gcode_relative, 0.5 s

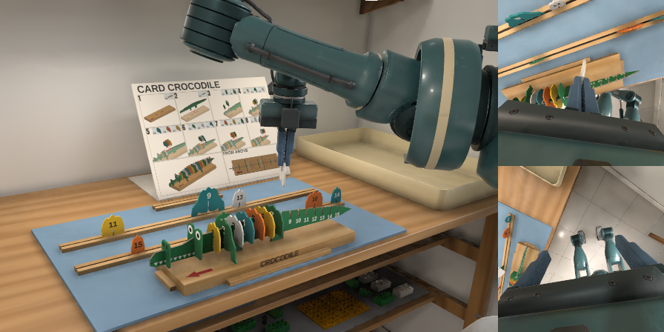R 415 39 329, 0 0 -100, 0 -100 0, 110. L 289 460 168, 1 2 -100, 30 -95 -1, 2. Base. Camera -684 310 469, 93 21 -31, 24 -97 4

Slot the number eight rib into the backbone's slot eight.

T2 G91 G1 X-72.8 Y-12.9 Z-18.6 A-0.1 B-0.2 C27.2 S0.4
